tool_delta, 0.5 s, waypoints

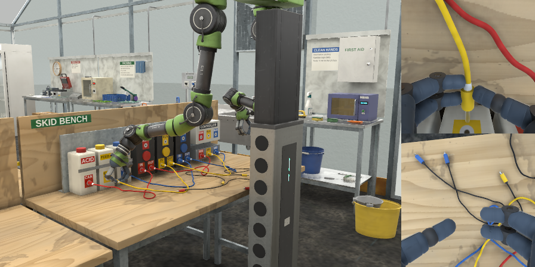R 258 344 2094, 20 97 -17, -65 0 -76, 27, tips 0 -23 129, 12 22 130, -12 21 131. L -378 502 1683, -10 99 9, -70 -1 -71, 8, tips 0 13 127, 12 -11 130, -12 -13 131. Base. Camera 546, 0 16 99, 100 0 0

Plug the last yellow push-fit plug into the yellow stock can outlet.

R500500500500500500501t500499501i500501500m500500500 L472502502500502502492t500491495i500509495m500510495 B500500500
